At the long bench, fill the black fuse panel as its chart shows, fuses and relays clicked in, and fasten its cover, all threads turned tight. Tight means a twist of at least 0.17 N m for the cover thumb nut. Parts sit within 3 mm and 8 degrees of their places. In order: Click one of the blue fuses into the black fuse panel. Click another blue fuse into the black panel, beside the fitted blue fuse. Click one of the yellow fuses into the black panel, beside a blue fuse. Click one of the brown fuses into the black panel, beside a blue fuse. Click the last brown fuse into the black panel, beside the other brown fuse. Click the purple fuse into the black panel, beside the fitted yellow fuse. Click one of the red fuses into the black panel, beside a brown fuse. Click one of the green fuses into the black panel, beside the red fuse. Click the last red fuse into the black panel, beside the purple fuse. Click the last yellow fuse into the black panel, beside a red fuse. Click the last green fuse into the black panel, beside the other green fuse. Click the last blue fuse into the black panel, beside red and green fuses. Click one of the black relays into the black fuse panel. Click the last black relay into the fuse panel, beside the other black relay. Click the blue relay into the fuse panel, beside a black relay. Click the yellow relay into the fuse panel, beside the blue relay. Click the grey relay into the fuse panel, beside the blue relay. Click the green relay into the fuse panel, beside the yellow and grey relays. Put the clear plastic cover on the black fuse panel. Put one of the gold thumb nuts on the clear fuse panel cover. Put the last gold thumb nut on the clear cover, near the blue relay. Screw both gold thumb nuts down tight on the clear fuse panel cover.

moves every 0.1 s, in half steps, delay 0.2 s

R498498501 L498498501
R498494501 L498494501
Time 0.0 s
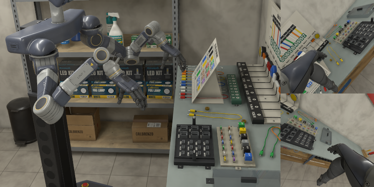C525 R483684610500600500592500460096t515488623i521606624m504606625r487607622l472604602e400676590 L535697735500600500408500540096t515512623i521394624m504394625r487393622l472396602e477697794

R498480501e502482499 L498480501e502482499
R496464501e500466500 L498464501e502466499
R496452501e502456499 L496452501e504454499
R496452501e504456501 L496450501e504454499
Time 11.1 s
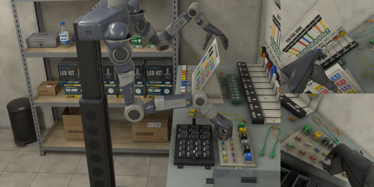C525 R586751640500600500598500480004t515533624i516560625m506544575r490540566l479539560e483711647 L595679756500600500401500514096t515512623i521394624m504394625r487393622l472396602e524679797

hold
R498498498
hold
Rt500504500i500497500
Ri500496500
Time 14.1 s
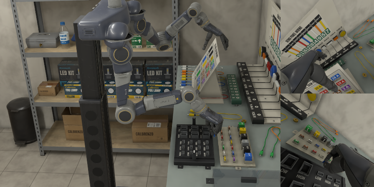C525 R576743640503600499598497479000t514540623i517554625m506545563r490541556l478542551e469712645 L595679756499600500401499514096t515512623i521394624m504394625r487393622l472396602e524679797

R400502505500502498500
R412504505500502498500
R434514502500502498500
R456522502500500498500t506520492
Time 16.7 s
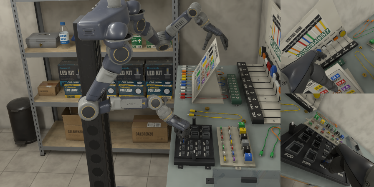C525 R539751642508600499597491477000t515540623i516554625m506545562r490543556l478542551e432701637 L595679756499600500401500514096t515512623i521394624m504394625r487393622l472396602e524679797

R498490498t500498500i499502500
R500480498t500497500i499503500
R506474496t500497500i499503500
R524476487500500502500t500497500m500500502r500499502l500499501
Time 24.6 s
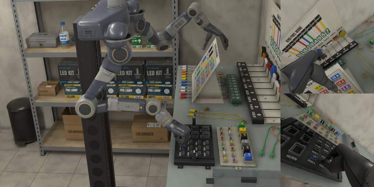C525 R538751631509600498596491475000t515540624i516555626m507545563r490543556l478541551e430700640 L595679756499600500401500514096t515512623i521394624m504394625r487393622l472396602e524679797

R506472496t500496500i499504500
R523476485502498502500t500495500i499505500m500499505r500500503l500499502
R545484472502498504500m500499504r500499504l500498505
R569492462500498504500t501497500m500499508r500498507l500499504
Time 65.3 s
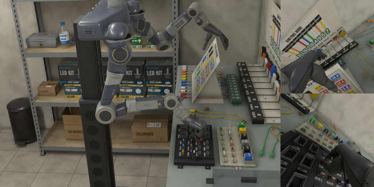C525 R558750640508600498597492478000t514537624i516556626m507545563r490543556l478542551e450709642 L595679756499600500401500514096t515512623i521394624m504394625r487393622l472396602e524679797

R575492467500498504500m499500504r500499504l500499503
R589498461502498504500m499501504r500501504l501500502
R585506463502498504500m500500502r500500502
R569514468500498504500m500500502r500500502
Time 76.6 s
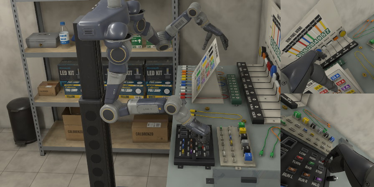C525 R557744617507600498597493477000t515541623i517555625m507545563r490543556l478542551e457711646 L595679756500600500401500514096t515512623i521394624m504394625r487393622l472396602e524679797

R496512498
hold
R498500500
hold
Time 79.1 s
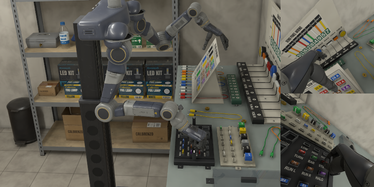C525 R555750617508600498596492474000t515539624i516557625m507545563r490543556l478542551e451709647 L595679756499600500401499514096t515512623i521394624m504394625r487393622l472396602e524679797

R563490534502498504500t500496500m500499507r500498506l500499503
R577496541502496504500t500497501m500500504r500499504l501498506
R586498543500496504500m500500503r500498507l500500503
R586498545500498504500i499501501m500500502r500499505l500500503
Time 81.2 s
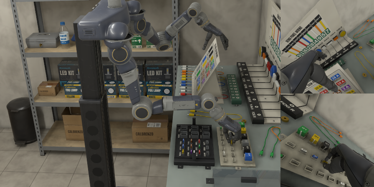C525 R596753639500600500598500480000t515538625i516558625m506544574r490540566l479539559e492709646 L595679756499600500401500514096t515512623i521394624m504394625r487393622l472396602e524679797

Rt501505498i501496498
Rt501514494i502488495m500500497r500500498l500500498
Rt503521490i504480491r500500497
Rt503523490i504479491m500500497l500500497
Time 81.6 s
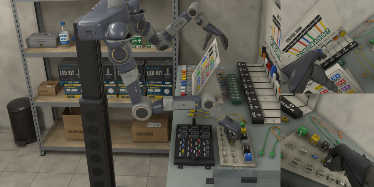C525 R596753639500600500598500480000t515540625i516557626m506544574r490540566l479539559e492709646 L595679756500600500401500514096t515512623i521394624m504394625r487393622l472396602e524679797

Rm500500497r500500497
Rt503521491m500500497r500500497l501501498
Rm500500497l501501498
Rm500500497r500500497l501501498
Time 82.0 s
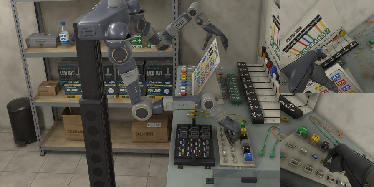C525 R596753639500600500598500480000t515542624i516556625m506544571r490540563l479539557e492709646 L595679756499600500401500514096t515512623i521394624m504394625r487393622l472396602e524679797

hold
Rm500500497r500500497l500500498
R498496498
R498490498m500500497r500501498l500500498
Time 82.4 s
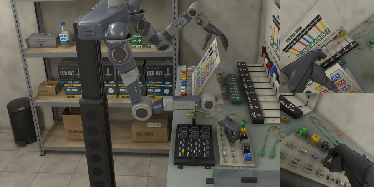C525 R596753639500600500598500480000t515541624i516555625m506544567r491540560l479541554e492709646 L595679756500600500401500514096t515512623i521394624m504394625r487393622l472396602e524679797

R498476498500500498500
R498462500498502496500
R482458501m500501498r499501499l500501499
R456462500500502496500
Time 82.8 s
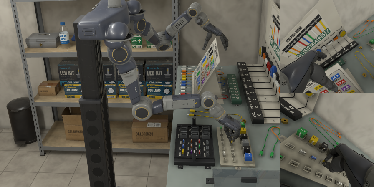C525 R596751638501600500598499480000t515541624i516555625m506544564r491541558l479541552e492709646 L595679756499600500401500514096t515512623i521394624m504394625r487393622l472396602e524679797

R430474500500502496500
R412488499500502496500r500501499
R408498499
R414502499500502498500
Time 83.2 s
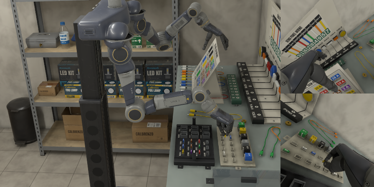C525 R585743639504600499598496478000t515541624i516555625m506545563r490542557l478541551e484711646 L595679756499600500401499514096t515512623i521394624m504394625r487393622l472396602e524679797

R432508500498502496500
R454520500
R474524499500502498500
R490518498
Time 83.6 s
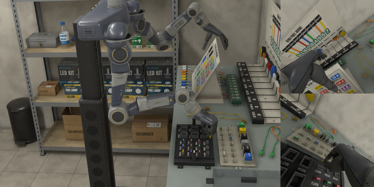C525 R569744639507600498597493477000t515541624i516555625m506545563r490542556l478541551e465712644 L595679756500600500401500514096t515512623i521394624m504394625r487393622l472396602e524679797

R496512500
hold
hold
hold
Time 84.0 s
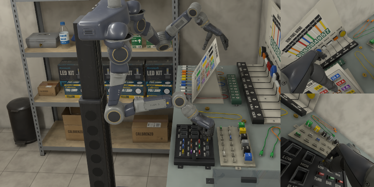C525 R567748639508600498597492476000t515541624i516555625m506545563r490542556l478541551e460711644 L595679756499600500401499514096t515512623i521394624m504394625r487393622l472396602e524679797

R496500498500496500500
R496502498500494500500
R496504498
R496508498500498500500
R496512498
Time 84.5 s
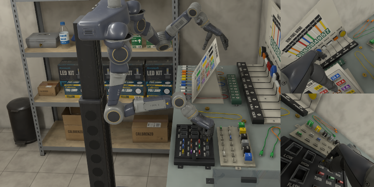C525 R567748639508600498597492479000t515541624i516555625m506545563r490542556l478541551e460711644 L595679756500600500401500514096t515512623i521394624m504394625r487393622l472396602e524679797

R494514498
R494516498
R494520498
R494518498
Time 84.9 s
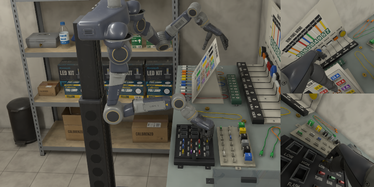C525 R567749639508600498598491480000t515542624i516556625m506545563r490542556l478541551e459711644 L595679757500600500401500514096t515512623i521394624m504394625r487393622l472396602e524679797

hold
hold
hold
R496506498t503516494i503484493r500501500
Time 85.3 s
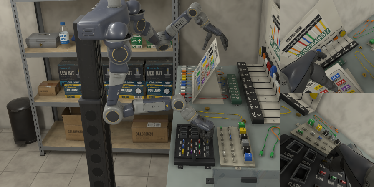C525 R567751639508600498598491480000t515542624i516556625m506545563r490542556l478541551e459711644 L595679756499600500401500514096t515512623i521394624m504394625r487393622l472396602e524679797

R498502498500500500500t501505498i501494498
R498498498t500499500i500501500r500499500
R498492498t500498500i500502500r500499500
R498482500t500497500i500503500
R502474504500500500500t500496500i499504500
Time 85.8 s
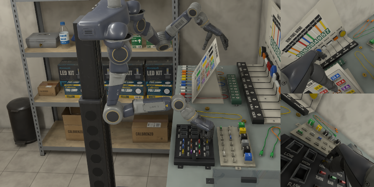C525 R567751639509600498598491480000t515541624i516556625m506545563r490543556l479542551e459711644 L595679756500600500401500514096t515512623i521394624m504394625r487393622l472396602e524679797

R511476520500500502500t500494500m500499505r500500503l500500503
R523480537i499502500m500499504r500499504l500499503
R538488555502500504500m500499507r500499508l501498506
R546496564m500500503l500499503
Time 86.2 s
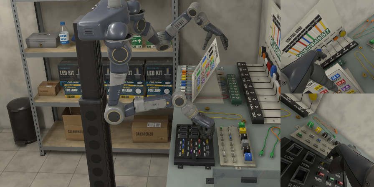C525 R568746640508600498598492480002t514536624i516561625m506545563r490542557l478541552e461711644 L595679756500600500401500514096t515512623i521394624m504394625r487393622l472396602e524679797

R548498570500498504500m500498505l500500503
R547498572500498504500m500499504r500500502l500500502
R549498574502500504500t500499500r500500502
R547500572
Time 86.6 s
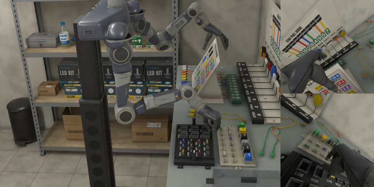C525 R577745654505600499598495480004t515533624i515561625m507544569r490541564l478540557e473712645 L595679756499600500401500514096t515512623i521394624m504394625r487393622l472396602e524679797

R540510561500500502500m500501502l500500501
R532522549500500504500
R519530527l500499501
R506532510502498502500
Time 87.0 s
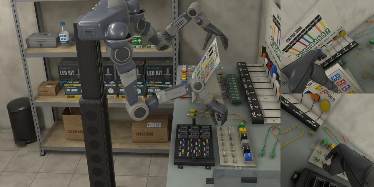C525 R586745668502600499598498480005t514532624i515561625m507543573r490541566l479540558e487710649 L595679756500600500401500514096t515512623i521394624m504394625r487393622l472396602e524679797

R498526500
R496514498
hold
R498500498
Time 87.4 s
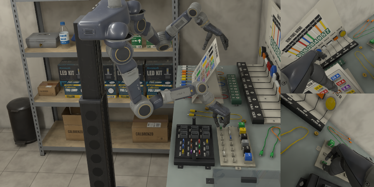C525 R590753674500600500598500481005t514532624i515561625m507544574r490541566l478539559e491709650 L595679756500600500401500514096t515512623i521394624m504394625r487393622l472396602e524679797

hold
hold
Rt500503500i500496500
Rt501504500
Ri501495500
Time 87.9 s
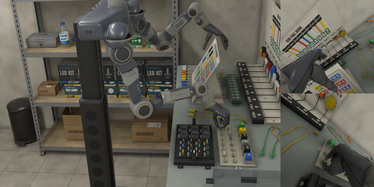C525 R590753673500600500598500481005t514532624i515561625m507544574r490541566l478539559e490709650 L595679757499600500401500514096t515512623i521394624m504394625r487393622l472396602e524679797

Rt500504500i500495500
Rt500504500i501495500
Ri501495500
Ri501496498
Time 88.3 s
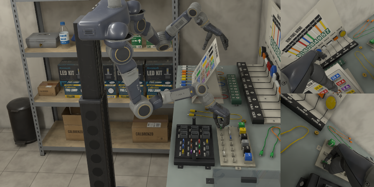C525 R590753673500600500598500481000t515537624i516556626m507544574r490541566l478539559e490709650 L595679756500600500401500514096t515512623i521394624m504394625r487393622l472396602e524679797

Rt501511496i502488495m500500498r500500498l501501498
Rt502519492i503481491m500500497r500500497
Rt503522490i504479490l501501497
Ri503478490m500500497r500500497
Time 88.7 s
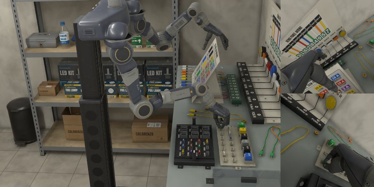C525 R590753673500600500598500481000t515538624i517554625m507544573r490541565l479539558e490709650 L595679756499600500401500514096t515512623i521394624m504394625r487393622l472396602e524679797

Rt502520492m500500497r500500497l500500498
Rm500500497l500500498
Rm500500497r500500497l500500498
hold
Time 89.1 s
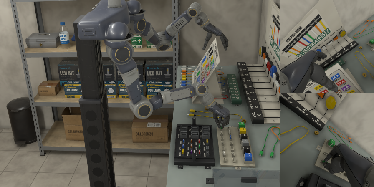C525 R590753673500600500598500481000t515540624i517553625m507544569r490541562l479540556e490709650 L595679757499600500401500514096t515512623i521394624m504394625r487393622l472396602e524679797

Rt503520491m500500497r500500497l500501498
hold
R496492498m500500497r499501497l500501498
R496482498
R496468498500502498500
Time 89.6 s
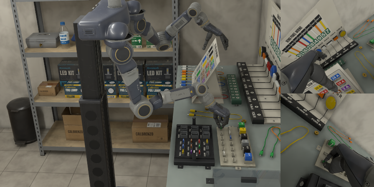C525 R590753673500600500598500481000t515540624i517553626m507544565r491540558l479541553e490709650 L595679756499600500401500514096t515512623i521394624m504394625r487393622l472396602e524679797

R496458494t504520492m500501498r500501499l500501499
R483458473500502496500
R470468447
R459482425500502498500
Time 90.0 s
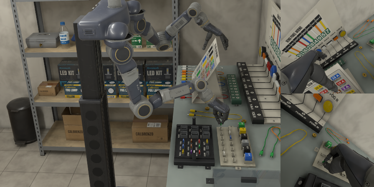C525 R590746672501600500598499480000t515540623i517553626m507544563r490542556l478542551e490709650 L595679757500600500401500514096t515512623i521394624m504394625r487393622l472396602e524679797

R455494414500502498500
R451500412500502496500
R451500412
R451500412498500498500
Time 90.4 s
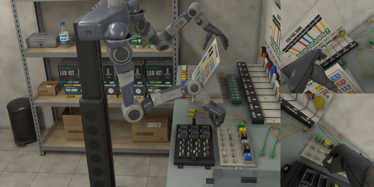C525 R581743656503600500598497478000t515540624i517553625m507545562r490542556l478542551e480711646 L595679756499600500401500514096t515512623i521394624m504394625r487393622l472396602e524679797

R453500414498502496500
R455500420
R462502429500502498500
R470512447500502498500
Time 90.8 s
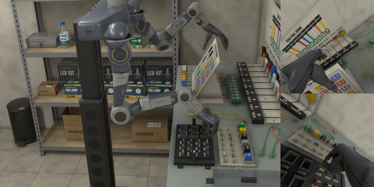C525 R572743640506600499597494478000t515540624i517553625m507545562r490542556l478542551e467712644 L595679756499600500401500514096t515512623i521394624m504394625r487393622l472396602e524679797

R481522467
R489522484t505520492r500501499
R496516496
R498506498498500498500
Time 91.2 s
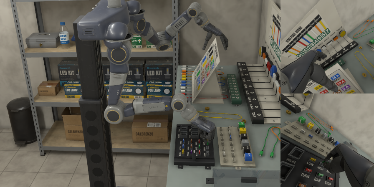C525 R566746627507600499597493477000t515540624i517553625m507545562r490542556l478542551e461711645 L595679756500600500401500514096t515512623i521394624m504394625r487393622l472396602e524679797

hold
R498500500
hold
hold
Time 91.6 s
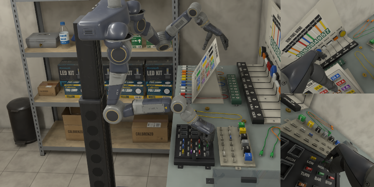C525 R566748627508600498597492477000t515540624i517553625m507545562r490543556l478542551e460711645 L595679756500600500401500514096t515512623i521394624m504394625r487393622l472396602e524679797

hold
R498500500500504500500
R498500498500506500500
R498504498
R498508498t506520491
R496510498
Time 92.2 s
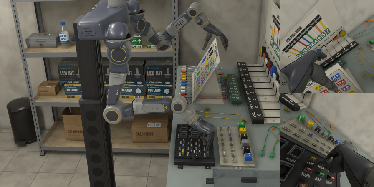C525 R566748627508600498596492475000t515540624i517553625m507545562r490543556l478542551e460711645 L595679756500600500401500514096t515512623i521394624m504394625r487393622l472396602e524679797

R494514498
R494518498
R494520498
R494518498
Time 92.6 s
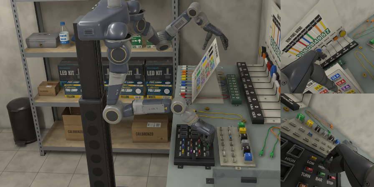C525 R566749627508600497596491474000t516540623i517553626m507545562r490543556l478542551e459711645 L595679756500600500401500514096t515512623i521394624m504394625r487393622l472396602e524679797

hold
hold
hold
R496506498t504514495i502483493
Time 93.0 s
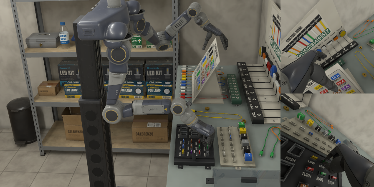C525 R566751627508600497596491474000t516540623i517554626m507545562r490543556l478542551e459711645 L595679757500600500401500514096t515512623i521394624m504394625r487393622l472396602e524679797

R498502498500500500500t501505499i500494498
R498498498t500499500i500501500
R498492498t501498500i501502500
R500480500t501497500i501503500
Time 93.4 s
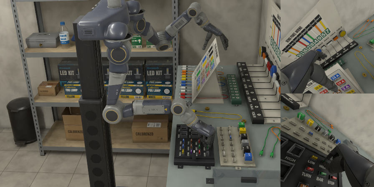C525 R566751627508600497596491474000t516539624i516554626m507545562r490543556l478542551e459711645 L595679756500600500401500514096t515512623i521394624m504394625r487393622l472396602e524679797

R506472504t500497500i500504500
R523474517502498502500t499496500i499506500m500499505r500500503l501498503
R543482531502496504500m500499504r500499503l500499503
R562492544500496506500m500499508r500498507l501498505
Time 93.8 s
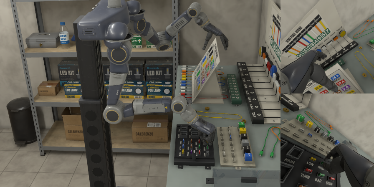C525 R567747627508600497596491474000t516536624i517557626m507545562r490543556l478542551e460711645 L595679756500600500401500514096t515512623i521394624m504394625r487393622l472396602e524679797

R576496553500496504500i499501500m500500504r500499503l500499503
R582498559502498504500t500499501
R580500559502498504500m500500502r500500502l500500502e589488517
R572506554500496504500
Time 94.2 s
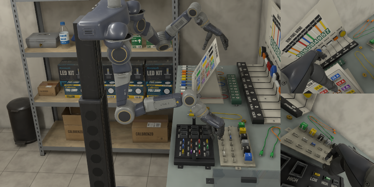C525 R579745637505600499597495477005t515533624i516562626m507543570r490541561l479540556e475712645 L595679756500600500401500514096t515512623i521394624m504394625r487393622l472396602e524679797

R560516544500496502500m499500502
R535528525502498502500m499500502r500500502l500500502
R512536510502496502500m500500502r500500502
R500528500m500500502
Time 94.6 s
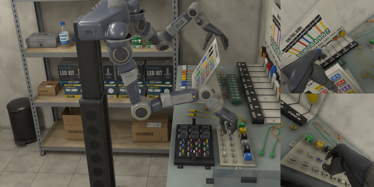C525 R596747648501600499598499479006t515532625i516562626m507543571r490541563l478540557e492709648 L595679757500600500401500514096t515512623i521394624m504394625r487393622l472396602e524679797

R498516498r500500502
Rr500499501l501499501
hold
hold
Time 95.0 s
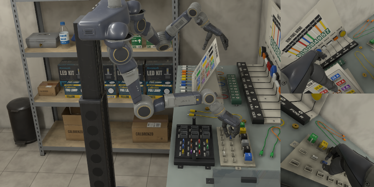C525 R597753650500600500598500481006t515532625i516562626m506543573r490541565l478540559e493708648 L595679756500600500401500514096t515512623i521394624m504394625r487393622l472396602e524679797

R496500498t500506500i501494500
R496500496
Rt500506500i501494500
Rt500506500i500494500
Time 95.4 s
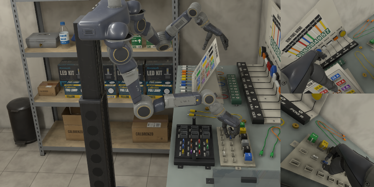C525 R597753650500600500598500481002t515534625i516559626m506543574r490540566l479539560e493708648 L595679756499600500401500514096t515512623i521394624m504394625r487393622l472396602e524679797

Rt500506500i500494500
Rt500508497i501491497r500500499l500500499
Rt502516493i503484492m500500497r500500497l500500497
Rt503523489i505477489l501500497
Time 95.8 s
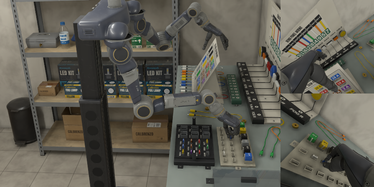C525 R597753650500600500598500481000t515539626i516555627m506543574r490540566l479539560e493708648 L595679756500600500401500514096t515512623i521394624m504394625r487393622l472396602e524679797

Ri504478489m500500497r500500497
Rt502523490i504478490m500500497r500500497l501501497
Rm500500497
Rm500500497r500500497
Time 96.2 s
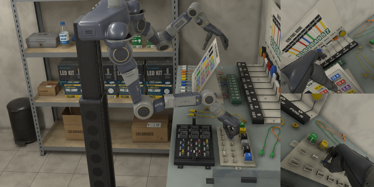C525 R597753650500600500598500481000t515540624i517554625m506543571r490540563l479539557e493709648 L595679756499600500401500514096t515512623i521394624m504394625r487393622l472396602e524679797

Ri504477489m500500497r500500497l500500498
hold
R498496500m500500497r500501497l500500498
R496490500
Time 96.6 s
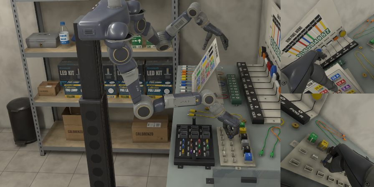C525 R597753650500600500598500481000t515540624i516554625m506544567r491540559l479540554e493709648 L595679756500600500401500514096t515512623i521394624m504394625r487393622l472396602e524679797

R496476498
R496464498500502498500t503522491m500501498r499501499l500501499
R490458488
R473462473500502498500
